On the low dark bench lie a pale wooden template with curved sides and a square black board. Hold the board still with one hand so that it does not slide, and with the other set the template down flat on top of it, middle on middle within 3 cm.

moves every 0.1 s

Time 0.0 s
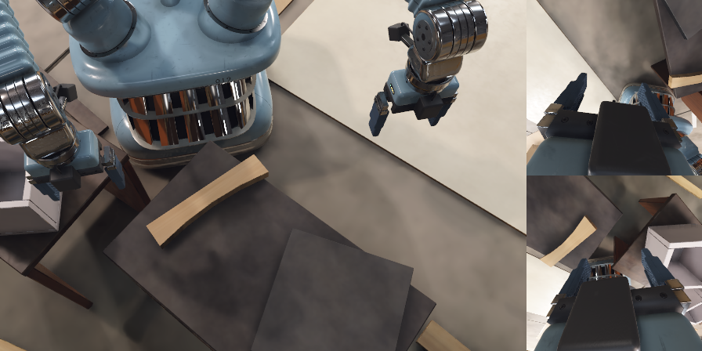C565 R424681328500600500402500479094e389609401 L555681360500600500402500479094e530612436

R500499501 L500500501500500500460
R504500502498502501500 L500501497499500500460
R509503503496505502500 L500503490497500501460
R517505506493508503500 L501507481494500501460
R522508508490511503500 L501511475492500501460
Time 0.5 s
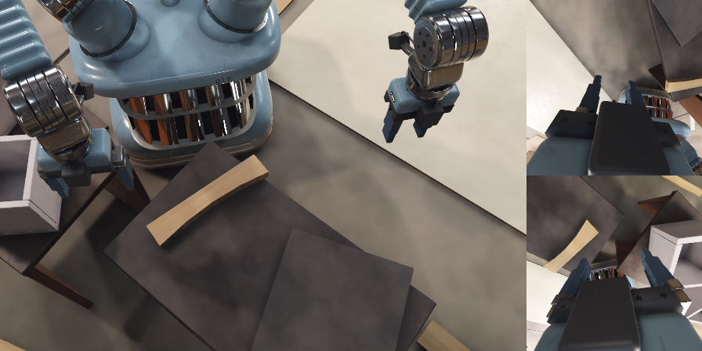C565 R428682330497600494401496487094e391608402 L556683355499600495402498479039e530614434

R526509510488514504500 L501513470491500501460
R527510510487516505500 L501513467490500502469
R528511510487516505500 L501514466489500502500
R527512510487516505500 L500514467489500502500
R527512510487515505500 L500515467489500501500
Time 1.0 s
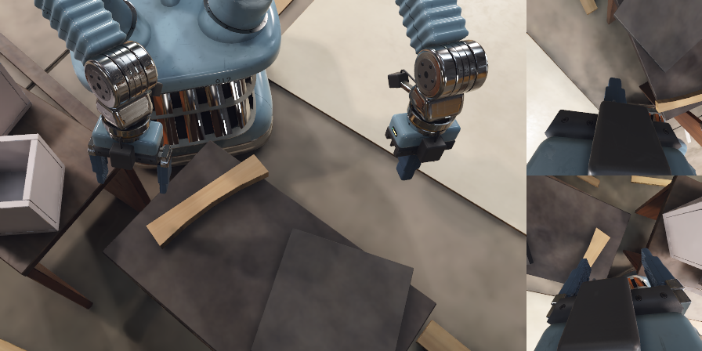C565 R441688334485596475402489515094e400606408 L556690338497598479402492480000e533619427

R527512510487515505500 L500515467489500501500
R527513510487516505500 L501516467489500501500
R527514511487516505500 L501517468489500502500
R526514511487516505500 L500518469489500502500
R525515511486516505500 L500518469489500501500
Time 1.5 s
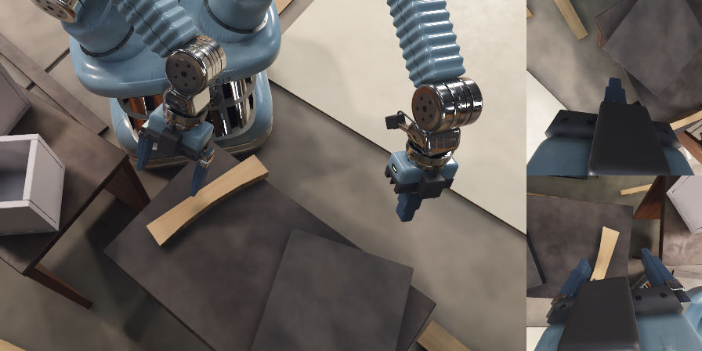C565 R454695340469586460411488543094e418608412 L556698322495592462403487482000e535625420

R524516510486516505500 L500519470489500501500
R524517510487516505500 L501520471490500502500
R524517510487516505500 L501521473490500502500
R523518511487515505500 L500523475489500501500
R520518510487514505500 L500523479490500501500
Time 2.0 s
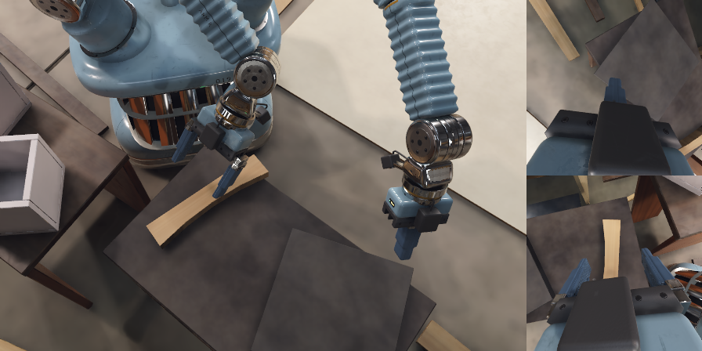C565 R465704345450573453426493567094e441618418 L556709308493584447403482485000e539634414

R518518509488514504500 L500523485493500501500
R514516507490512504500 L501519490
R511513506493509503500 L500514495
R506507504496505502500 L500508498
R503503502
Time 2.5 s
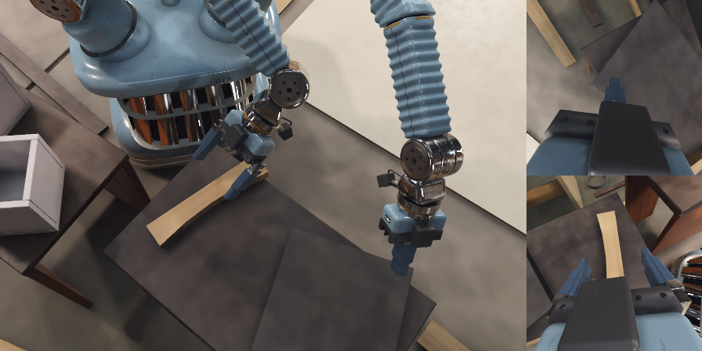C565 R471711347439564453438500579094e455630420 L557717304492582443403481485000e541640411

hold
hold
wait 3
R501498501 L500499502
hold
hold
